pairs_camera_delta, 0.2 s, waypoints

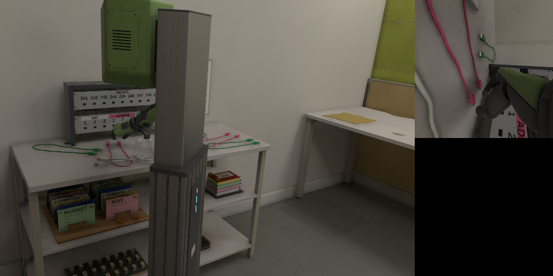R -442 -1 1789, -33 36 87, -92 6 -37, 16, tips 15 25 124, 15 69 125, 6 43 74, -10 40 66. Base. Camera 1352, 7 -95 -30

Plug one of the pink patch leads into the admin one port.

position x=-1 y=+20 z=+10 rotation rx=+1.7 ry=-0.7 rz=+1.0 grip=-6 thumb thumb_x=+0 thumb_y=+6 thumb_z=-1 index index_x=+0 index_y=-4 index_z=-1 middle middle_x=+0 middle_y=+0 middle_z=-1 ring ring_x=+0 ring_y=+0 ring_z=-1 | base forward=+0 left=+0 turn_left=+0.0
